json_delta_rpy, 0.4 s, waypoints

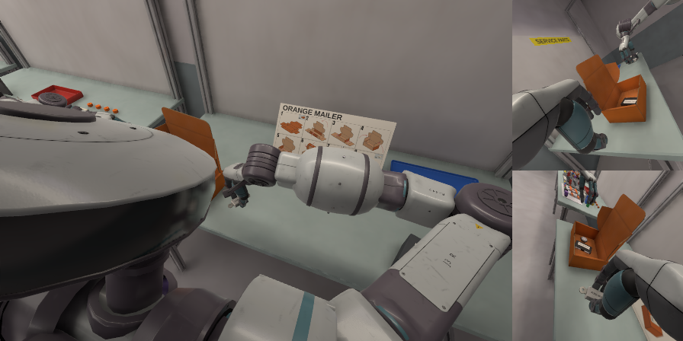R 504 69 146, -1 0 -100, 59 81 -1, 21, tips 21 35 153, 30 75 155, 6 78 154. L 583 622 166, 17 -38 -91, -39 82 -41, 44, tips 21 -25 153, 30 -90 154, 6 -90 154. Base. Camera 66 -197 772, 64 29 -71, 38 -92 -3

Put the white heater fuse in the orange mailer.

{"right": {"position": {"x": -0.4, "y": 134.2, "z": -9.9}, "rotation": {"roll": 0.0, "pitch": -0.2, "yaw": -0.2}, "grip": 0.05, "thumb": {"thumb_x": 1.1, "thumb_y": 17.6, "thumb_z": -4.7}, "index": {"index_x": -0.2, "index_y": -12.0, "index_z": -4.0}, "middle": {"middle_x": 0.3, "middle_y": -5.9, "middle_z": -2.4}}, "left": {"position": {"x": 0.0, "y": 0.4, "z": -0.3}, "rotation": {"roll": -0.1, "pitch": -0.1, "yaw": 0.0}, "thumb": {"thumb_x": 0.1, "thumb_y": 0.1, "thumb_z": 0.0}}, "base": {"forward": 0.0, "left": -0.1, "turn_left": 0.0}}
